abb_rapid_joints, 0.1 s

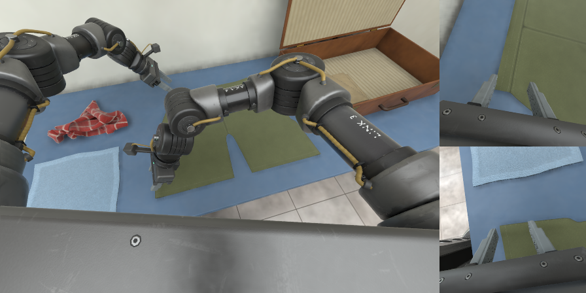R joints 80 -15 -99 98 -54 -11 89, 298 219 86, -16 48 -87, 95 32 0, 55. L joints 85 28 -106 47 -47 34 51, 715 250 85, 19 -54 -82, -95 -32 0, 55. Torso joints 697. Base. Head 3 60. Camera 117 4 616, 50 3 -87, 5 -100 0
T_ROB_R: MoveAbsJ [80.3,-14.6,-98.8,98.1,-54.4,-11.0,88.6], vmax, fine, tool0;
T_ROB_R: g_MoveTo 55.0;
T_ROB_L: MoveAbsJ [85.2,27.7,-106.1,47.3,-46.8,34.1,50.6], vmax, fine, tool0;
T_ROB_L: g_MoveTo 55.0;
Set_torso [697.3];
Set_base [0.0,0.0,0.0];
Set_head [2.9,60.1];

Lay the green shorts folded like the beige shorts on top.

T_ROB_R: MoveAbsJ [81.3,-14.5,-98.4,98.7,-54.7,-10.5,89.5], vmax, fine, tool0;
T_ROB_L: MoveAbsJ [86.1,28.1,-106.1,48.3,-47.2,34.0,51.1], vmax, fine, tool0;
Set_torso [684.5];
